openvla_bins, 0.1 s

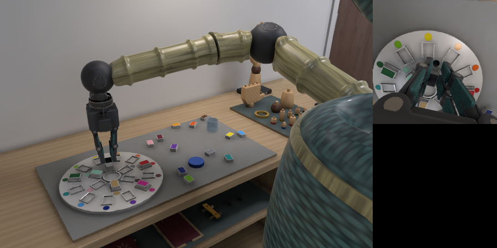R -230 84 998, 0 90 44, 94 -15 30, 19. Camera 578, 0 -90 -44

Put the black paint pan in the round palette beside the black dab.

128 131 130 128 128 128 36
